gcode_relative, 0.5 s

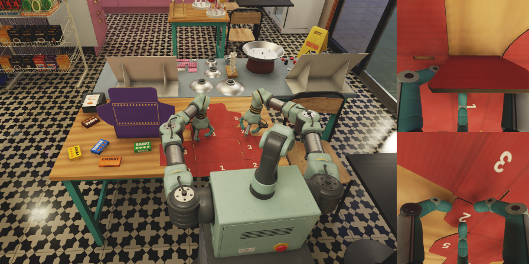R 641 -165 12, 0 14 -99, -1 99 14, 45, tips 0 -31 133, 26 15 132, -27 15 133. L 642 94 1, 1 0 -100, 86 51 1, 44, tips 0 31 131, 26 -15 131, -25 -15 131. Base. Camera -390 232 985, 73 -9 -67, -11 -99 1

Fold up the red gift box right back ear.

T1 G91 G1 X0.7 Y0.1 Z-0.7 A0.0 B0.0 C0.0 S45.7
T2 G91 G1 X0.8 Y0.1 Z-0.7 A0.0 B0.0 C0.0 S37.2
T2 M100 (thumb) 0.0 -0.7 -0.5
T2 M100 (index) 0.5 -1.0 0.3
T2 M100 (middle) -0.9 -0.2 0.3
